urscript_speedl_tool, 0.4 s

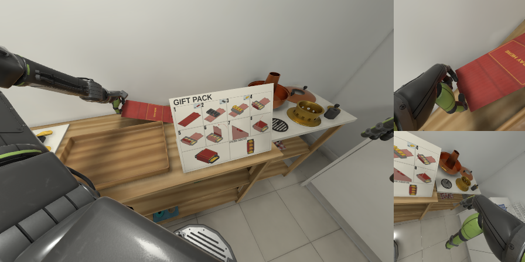R 387 229 154, 0 100 0, 40 0 92, 96, tips 15 -12 123, 21 106 124, 4 106 125, -13 107 122, -28 104 102. L -396 425 570, -9 98 16, 7 16 -98, 21, tips 17 -22 107, 17 -72 107, 6 -45 62, -10 -42 56, -22 -42 51. Base. Head 23 46. Camera 515, 0 73 69, 100 0 0

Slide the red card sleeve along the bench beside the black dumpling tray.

speedl(in_tool([0.001, -0.001, 0.000, 0.00, 0.00, 0.00]), a=5) # right
rq_move(0) # right
set_thumb([0.000, 0.000, 0.000]) # right
set_index([0.000, 0.000, 0.000]) # right
set_middle([0.000, 0.000, 0.000]) # right
set_ring([0.000, 0.000, 0.000]) # right
set_little([0.000, 0.000, 0.000]) # right
speedl(in_tool([-0.008, -0.015, -0.109, 0.14, -0.49, 0.10]), a=5) # left
rq_move(241) # left
set_thumb([0.000, 0.000, 0.000]) # left
set_index([0.000, 0.000, 0.000]) # left
set_middle([0.000, 0.000, 0.000]) # left
set_ring([0.000, 0.000, 0.000]) # left
set_little([0.000, 0.000, 0.000]) # left
set_base([0.000, 0.000, 0.000])
set_head([0.00, 0.00])
